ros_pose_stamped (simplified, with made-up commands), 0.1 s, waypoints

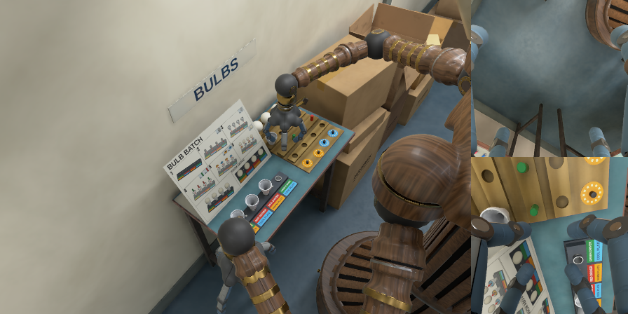R 613 -30 135, 0 4 -100, -58 82 3, 72, tips 0 -46 179, 46 0 178, 0 46 179, -46 0 178. L 318 538 262, 0 0 -100, 0 -100 0, 195, tips 0 110 179, 110 0 179, 0 -110 179, -110 0 179. Base. Camera 52 723 1219, 48 -40 -78, -74 -66 -11
right_pose: {position: {x: 0.6128, y: -0.0296, z: 0.1355}, orientation: {x: -0.302, y: 0.953, z: 0.019, w: 0.006}}
right_gripper: {position: 0.0724}
right_thumb: {thumb_x: 0.0000, thumb_y: -0.0460, thumb_z: 0.1788}
right_index: {index_x: 0.0456, index_y: -0.0005, index_z: 0.1784}
right_middle: {middle_x: 0.0002, middle_y: 0.0460, middle_z: 0.1786}
right_ring: {ring_x: -0.0459, ring_y: -0.0004, ring_z: 0.1784}
left_pose: {position: {x: 0.3179, y: 0.5380, z: 0.2616}, orientation: {x: 1.000, y: 0.000, z: -0.001, w: 0.001}}
left_gripper: {position: 0.1954}
left_thumb: {thumb_x: 0.0000, thumb_y: 0.1098, thumb_z: 0.1788}
left_index: {index_x: 0.1098, index_y: 0.0000, index_z: 0.1788}
left_middle: {middle_x: 0.0000, middle_y: -0.1098, middle_z: 0.1788}
left_ring: {ring_x: -0.1098, ring_y: 0.0000, ring_z: 0.1788}
base: {forward: 0.0000, left: 0.0000, turn_left: 0.000}

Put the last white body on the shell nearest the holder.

right_pose: {position: {x: 0.6333, y: -0.0603, z: 0.1357}, orientation: {x: -0.273, y: 0.962, z: 0.021, w: 0.005}}
right_gripper: {position: 0.0722}
right_thumb: {thumb_x: 0.0000, thumb_y: -0.0450, thumb_z: 0.1786}
right_index: {index_x: 0.0464, index_y: -0.0005, index_z: 0.1784}
right_middle: {middle_x: 0.0002, middle_y: 0.0457, middle_z: 0.1787}
right_ring: {ring_x: -0.0452, ring_y: -0.0004, ring_z: 0.1782}
left_pose: {position: {x: 0.3181, y: 0.5380, z: 0.2615}, orientation: {x: 1.000, y: 0.000, z: -0.001, w: 0.000}}
base: {forward: 0.0000, left: -0.0002, turn_left: 0.000}
